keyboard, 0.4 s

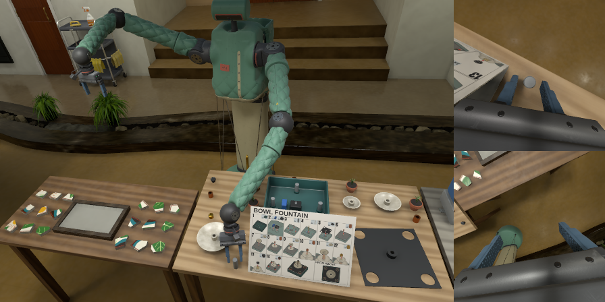R -775 722 1511, 0 100 0, -93 0 37, 110. L -73 1206 772, 3 87 -50, -100 1 -5, 44. Base. Camera 1263, -6 62 79, 100 9 0

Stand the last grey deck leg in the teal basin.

L> d1 f9 s5
